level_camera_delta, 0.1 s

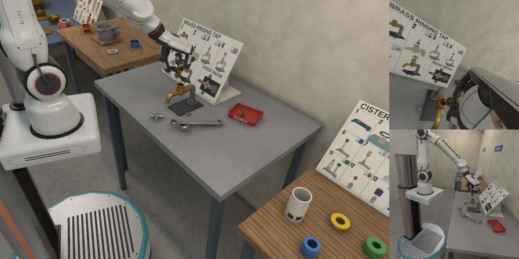R -47 539 1054, 4 100 2, 94 -4 33, 2, tips 25 51 154, 26 83 155, 9 64 89, -14 61 79, -31 59 72. Base. Camera 1570, 2 62 78, 100 -4 0

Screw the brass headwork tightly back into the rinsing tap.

R520515484499503501498t501505498i501495498m500500500r500500500l501500500 B500500500
